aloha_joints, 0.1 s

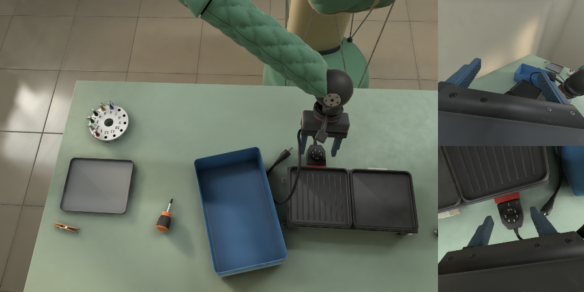R joints -42 134 36 124 -93 57 82, 701 -283 82, 32 -8 -94, -23 -97 0, 71. L joints 62 25 -36 110 -112 49 -3, 819 -46 361, 49 -87 -7, -87 -48 -13, 110. Torso joints 495. Camera 1086 -546 1063, -41 0 -91, 13 99 -5
[1.089, 0.442, -0.635, 1.917, -1.962, 0.849, -0.051, 1.00, -0.734, 2.332, 0.622, 2.164, -1.620, 0.990, 1.432, 0.65, 0.495]

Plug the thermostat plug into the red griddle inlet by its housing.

[1.087, 0.443, -0.635, 1.918, -1.963, 0.848, -0.051, 1.00, -0.645, 2.307, 0.634, 2.212, -1.631, 1.024, 1.442, 0.82, 0.496]
